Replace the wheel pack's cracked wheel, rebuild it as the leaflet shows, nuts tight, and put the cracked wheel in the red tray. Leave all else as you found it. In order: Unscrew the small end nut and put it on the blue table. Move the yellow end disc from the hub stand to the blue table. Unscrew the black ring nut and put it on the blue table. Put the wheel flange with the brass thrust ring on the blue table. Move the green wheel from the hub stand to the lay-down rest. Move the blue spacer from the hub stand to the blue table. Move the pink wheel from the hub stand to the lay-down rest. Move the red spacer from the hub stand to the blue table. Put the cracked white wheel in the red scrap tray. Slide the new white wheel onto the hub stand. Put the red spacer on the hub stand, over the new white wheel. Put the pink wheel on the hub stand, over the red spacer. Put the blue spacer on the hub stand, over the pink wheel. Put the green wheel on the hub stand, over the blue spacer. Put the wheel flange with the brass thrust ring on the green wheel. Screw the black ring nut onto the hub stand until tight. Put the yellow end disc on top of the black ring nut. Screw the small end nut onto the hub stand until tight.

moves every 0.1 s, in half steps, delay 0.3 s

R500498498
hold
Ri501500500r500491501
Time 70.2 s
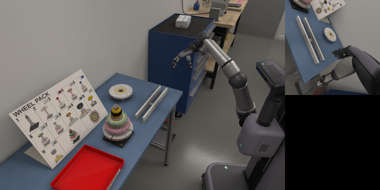C536 R562649527500600500400500509080t513490603i518589604m503590605r489590602e627644480

Rm501500500r500464495
Ri502500500m502500500r502446473
Rr502455456
Rr502478459
Rr501496477
hold
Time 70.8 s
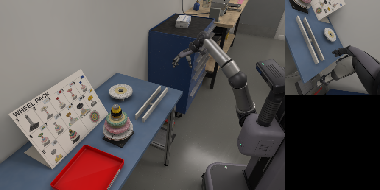C536 R562649527500600500400500509080t513490603i519589604m505590605r490544589e627644480

Rr500500497
R502500498
Re501490490
Re502480482
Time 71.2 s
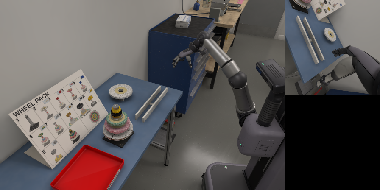C536 R562649527500600500400500509080t513489603i520589604m505590605r492533556e627644480

Re502470478
Re501466476
R500500498e501464476
Re500464478
R500498498e500470482
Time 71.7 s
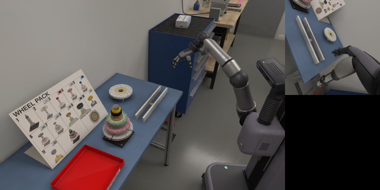C536 R562649527500600500400500510080t513489603i520589604m505590605r491533555e627640477

Re499478488
hold
hold
hold
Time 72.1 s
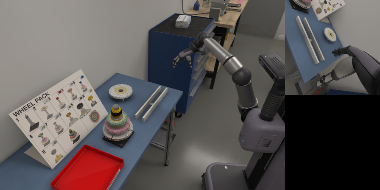C536 R562649527500600500400500509080t513489603i520589604m505590605r491533555e627634474

hold
R502496498
R502490498e500492500
R502482498e500482500
R500472498e500470500
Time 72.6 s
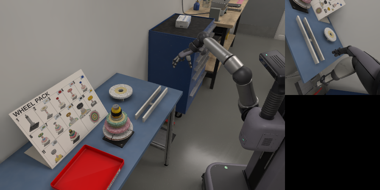C536 R562649527500600500400500509080t513489603i520589604m505590605r491533555e627633473

R500462498e500462500
R500452498e500454502
R502442498e500450504
R502436498e501448506
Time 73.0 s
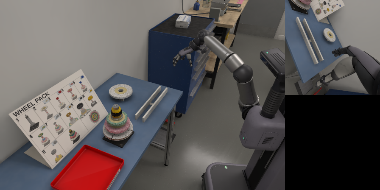C536 R562644527500600500400500509080t513489603i520589604m505590605r491533555e627629473

R502442498e500450504
R500448498e500452502
R500452498e500452500
R500450498e500452500
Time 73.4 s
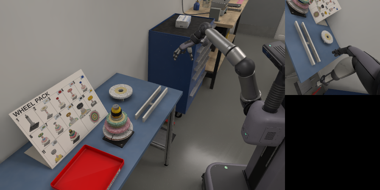C536 R562634527500600500400500509080t513489603i520589604m505590605r491533555e627620474

R500452498e500452500
R502452498e500452498
R502450498e500452500
R502450498e500452500
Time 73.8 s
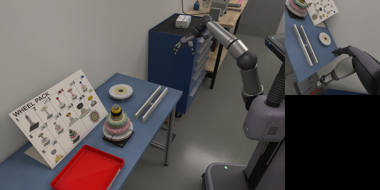C536 R562625527500600500400500509080t513489603i520589604m505590605r491533555e627611474

R500452498e500452500
R500450498e500452500
R500452498e500452500
R500452498e500452500
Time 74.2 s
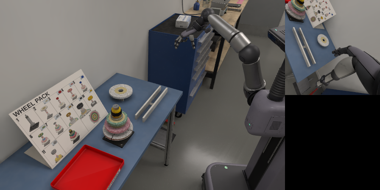C536 R562616527500600500400500509080t513489603i520589604m505590605r491533555e627602474

R502452498e500452500
R502452498e500452498
R502450498e500452498
R500450498e500452500
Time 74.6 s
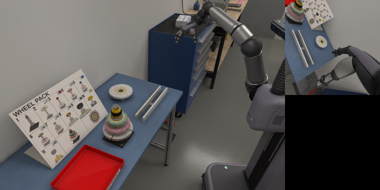C536 R562608527500600500400500509080t513489603i520589604m505590605r491533555e627593474

R500450498e500452500
R500450498e500452500
R502450498e500452500
R502452498e500452500
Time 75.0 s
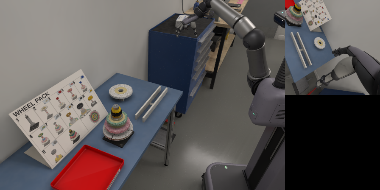C536 R562599527500600500400500509080t513489603i520589604m505590605r491533555e627585474

R502452498e500452498
R500452498e500450498
R500454498e500450496
R500462498e499452494
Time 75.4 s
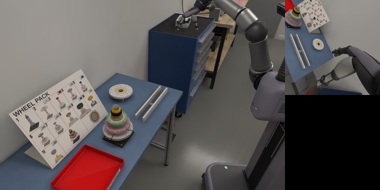C536 R562590527500600500400500509080t513489603i520589604m505590605r491533555e627576474

R500470498e499464494
R502482496
hold
hold
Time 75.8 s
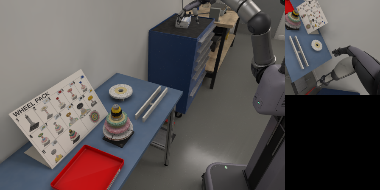C536 R562583527500600500400500509080t513489603i520589604m505590605r491533555e627567473

hold
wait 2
R500498498e513492507
Re526484513
Re534480518
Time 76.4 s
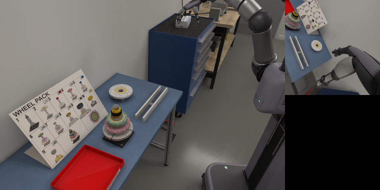C536 R562582527500600500400500509080t513489603i520589604m505590605r491533555e627567473

Re535480522
hold
hold
hold
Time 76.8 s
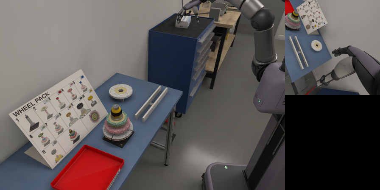C536 R562582527500600500400500510080t513489603i520589604m505590605r491533555e632564476

hold
B501501499
B503505497
B508512494
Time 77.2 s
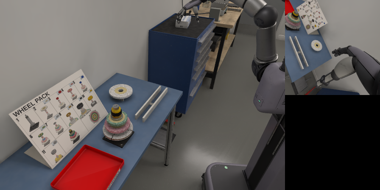C536 R562582527500600500400500509080t513489603i520589604m505590605r491533555e634563477

B513519489
B518526485
B523533482
B527538479
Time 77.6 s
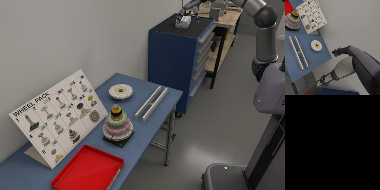C536 R561582526500600499401500511080t513489603i520589604m505590605r491533555e631563473

B530543475
B533547473
B536551471
B538554469
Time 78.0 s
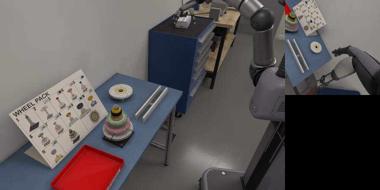C536 R554582518500600500401500517080t513489603i520589604m505590605r491533555e620563461

B539556468
B540556468
B541557468
B540556468
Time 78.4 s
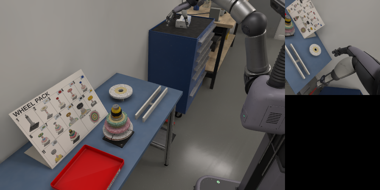C536 R543582507500600500403500526080t513489603i520589604m505590605r491533555e602563444

B539555468
B537552470
R502498500 B535549472
B532545474
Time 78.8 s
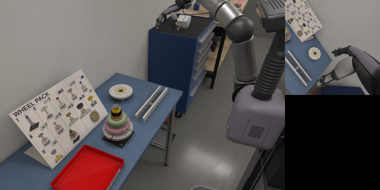C536 R529582497500600500406500535080t513489603i520589604m505590605r491533555e582563429

B528540477
B524535480
B520529484
B515523487
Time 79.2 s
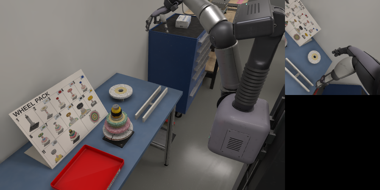C536 R516582490500600500410500543080t513489603i520589604m505590605r491533555e565563418

B511516491
B506508495
hold
hold
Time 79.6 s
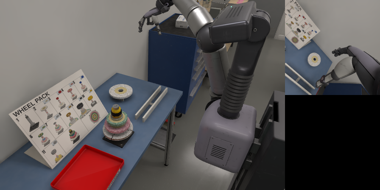C536 R509582486500600500412500547080t513489603i520589604m505590605r491533555e556563413

hold
hold
hold
hold
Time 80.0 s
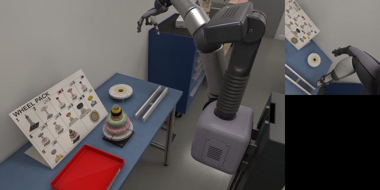C536 R509582487500600500412500547080t513489603i520589604m505590605r491533555e556563413

hold
hold
R498502496
R496514496496502496500
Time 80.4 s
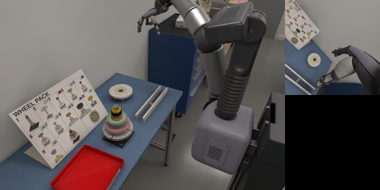C536 R509582486500600500412500547080t513489603i520589604m505590605r491533555e556563413

R491530495491502491500e497502508
R485550494486504485500e497502512
R481568490484504480500e496502517
R478584482481506474500e492504519
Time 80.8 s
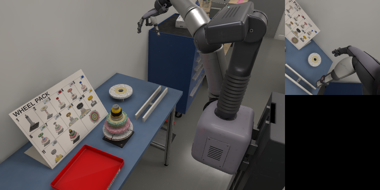C536 R509585486502600497412503548080t513489603i520589604m505590605r491533555e555563413

R475598475480506468500e491506523
R474608467480506462500e491508527
R473614461483504460500e489508529
R473616453487500457500e487510532
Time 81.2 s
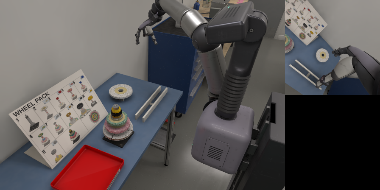C536 R505599483517597486416522549080t513489603i520589604m505590605r491533555e554564416

R471614443493496458500e487510532
R471610435498492460500e490512533
R470602427504488463500e490512533
R465590423511484471500e490512533
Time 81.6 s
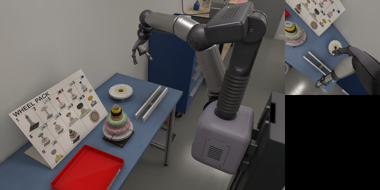C536 R501620475542588477426548547080t513489603i520589604m505590605r491533555e552566422

R459576418518478480500e492512533
R452562413521474490500e494514535
R451550409520474500500e496516539
R458544410519480506500e497520549
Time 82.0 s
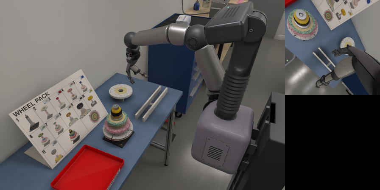C536 R495637462561578486433560543080t513489603i520589604m505590605r491533555e550568428

R471538421515492510500e499528564
R483534438513506513500e501538578
R487522455514516521500e504546586
R483506472514522531500e507550584
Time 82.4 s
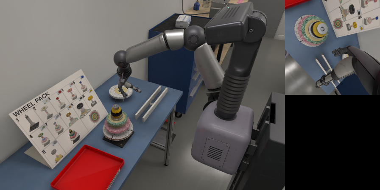C536 R488646447561579504427554541080t513489603i520589604m505590605r491533555e549572436

R476490483512526539500e513550579
R471476493511530545500e514550569
R470466501508532549500e517548560
R471460509506532550500e520544552
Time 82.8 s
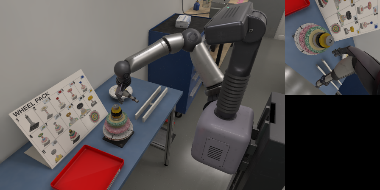C536 R484649441547588504425538554080t513489603i520589604m505590605r491533555e550580451

R473456513503530548500e519538544
R477458515501526542500e516532534
R483462514500522534500e515524526
R489472511499516526500e512518519
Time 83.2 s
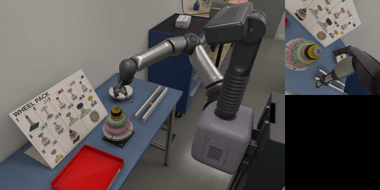C536 R478643442519598501429513570080t513489603i520589604m505590605r491533555e553588461

R495482507500510516500e507510511
Re503504506
hold
hold
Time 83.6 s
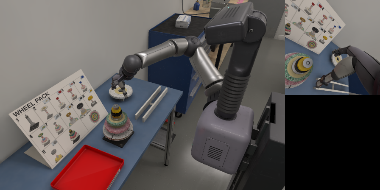C536 R475637444501600500437501577080t513489603i520589604m505590605r491533555e555592465

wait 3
R500498496
R500496496
hold
R502498496
hold
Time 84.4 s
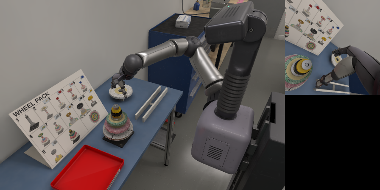C536 R475637444500600500437500578080t513489603i520589604m505590605r491533555e555592465

hold
R500498498
R500500496500506500500t500508501i500489501m500492500
R497504492500518500500t500512501i500485501m500488500
R495508489502534500500t500512501i500487500m500488500
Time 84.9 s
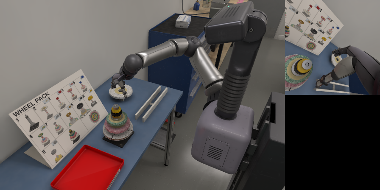C536 R475637444500600500437500578080t513489603i520589604m505590605r491533555e555592465

R492512485502548500500t500512500i500496500m500488500
R492514483500558500500t500505500i500495500m500495500e449496461
R492516481500562500500t500506500m500495500e445500458
R492516479500564500500t500507500e446496452
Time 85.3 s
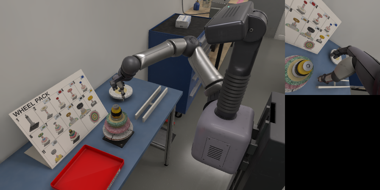C536 R474638443500600500452500588060t513502605i520574605m505576605r491533555e551590462

R492516479502564500500t501524497i499489499m500489498r500501498e451484439
R494516481502564500500t500508500i500495500m500496500r500501500e454480433
R494516481502564500500t500495500i500502500m500501500r500500501e458480428
R492518481500564500500e457486426
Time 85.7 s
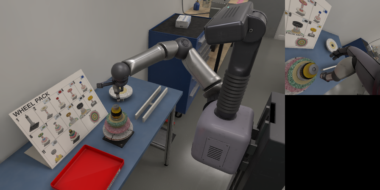C536 R472641440500600500490500600044t513513604i520569605m505570605r491534555e541589453

R492524481500564500500e458496428
R492534485500554500500m500501500e463504440
R497546488500534500500e471512461
R499544494500516500500
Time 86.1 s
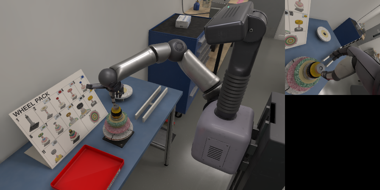C536 R471645437500600500531500595048t513510604i520570605m505571605r491534556e533586440

hold
hold
hold
hold
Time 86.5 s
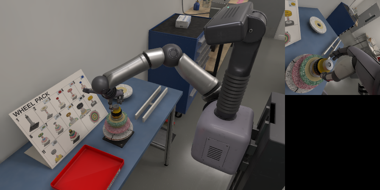C536 R470653435500600500545500589050t513508604i520571605m505571605r491534556e529588435

Rt500509500i500492500m500492500
R500498500500498502500t500512500i500488500m500488500
Rt500512500i500488500m500488500
Rt500511500i500488500m500488500
R502498498500498500500t500502500i500499500m500498500
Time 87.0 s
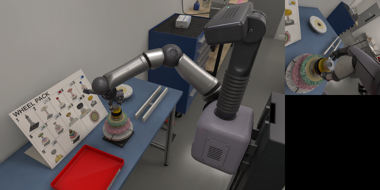C536 R470653435500600500545500589038t513514605i520565605m505565605r491534556e529588435

Rt500507498i500498499m500498499r500500499
R502500498500494500500t502518494i499493497m500494496r500500497
R500500498500490500500t503527490i498487496m499488495
R502498500500480500500
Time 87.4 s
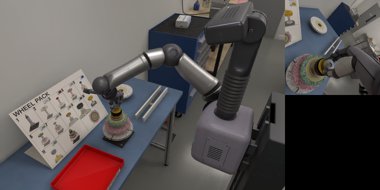C536 R470653435500600500544500590026t513519605i520558605m505558605r491534556e530588435

R502498500500472500500t502527490i498485496m500487495r500500498
R502498500500466500500r500500498
R500498500500462500500r500500498
R500498500500462500500r500500498
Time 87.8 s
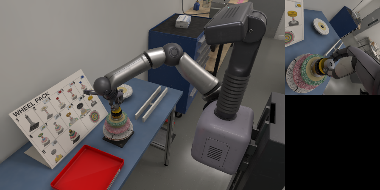C536 R470653435500600500534500594022t514522604i519557605m504556604r491534553e531587436

R500498500500462500500t501524491i499487496m499490496r500500498e520490520
R500498498500462500500t501526490m499489496r500501498
R500498500500462502500t500519494i500490497m499492498r500501498
R500498500500462502500i499490497r500501498
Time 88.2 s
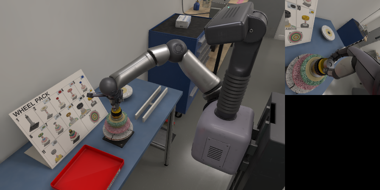C536 R470653435500600500511500599022t514521604i519557605m505556604r491534550e535584438

R502498500500460500500t500521493i499490497m500491497
R502498500500448500500t501523492i498489497m500490496r500501499e530494533
R500498500500432500500t501524492i498488497
R500498500500408500500t501525490i498487496m500489495r500501499
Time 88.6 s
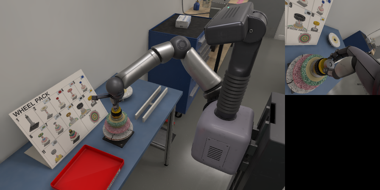C536 R470653435499600500486500599022t513521604i520556605m504556605r491535548e539582442

R500498500500388500500t501527489i498486495m501488495e567510577
R500498500500376500500
R500498500500372500500e573544590
R500498500500376500500
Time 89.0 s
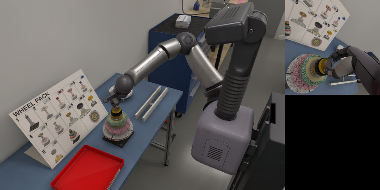C536 R470653435500600500438500578022t513522604i520556605m504556605r491536547e548582451

R500498500500382502500
R500498500498388502500e531570559
R500498498498392502500e514586555
R500498500498390500500
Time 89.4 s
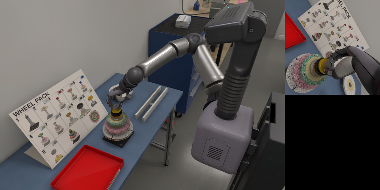C536 R471653435501600500401501512022t514522604i520556605m505556605r491536547e559590466

R500498500500386500500
R500498498500380500500e450572506
R500498498498374500500
R500498498498372500500
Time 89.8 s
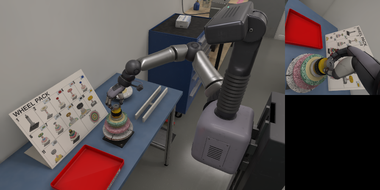C536 R471653436501600500416501446021t514522604i521557605m505556605r491536547e559604473

R500498498498370500500
R500498498498370498500e396522431
R500498498500370498500
R500498496500384498500
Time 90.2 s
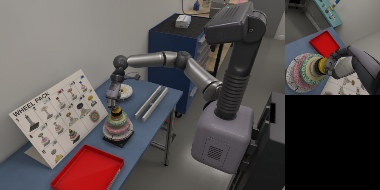C536 R470652436500600501479501402021t514523604i521557605m505557605r491536547e545613469

R502498496500424498500t500525490
hold
R502498498
R502498498502498500500
